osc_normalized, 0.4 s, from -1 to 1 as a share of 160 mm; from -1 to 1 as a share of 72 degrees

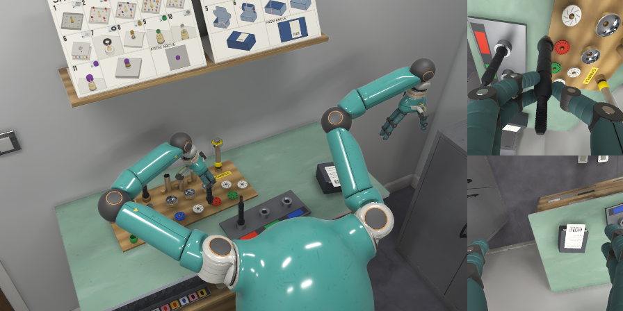R 341 -490 405, 0 0 -100, 0 100 0, 126, tips 0 -75 146, 12 74 147, -12 74 147. L 479 170 214, 13 -35 -93, 94 35 0, 11, tips 0 14 145, 12 -14 146, -12 -14 146. Base. Camera -671 374 1376, 72 -19 -67, -26 -96 -1

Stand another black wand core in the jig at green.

[0.000, 0.000, 0.000, 0.000, 0.000, 0.000, -1.00, 0.000, 0.000, 0.000, 0.000, 0.000, 0.000, 0.000, 0.000, 0.000, -0.157, -0.546, -0.038, -0.001, 0.004, -0.156, 1.00, 0.000, 0.000, 0.000, 0.000, 0.000, 0.000, 0.000, 0.000, 0.000, 0.000, 0.000, 0.000]
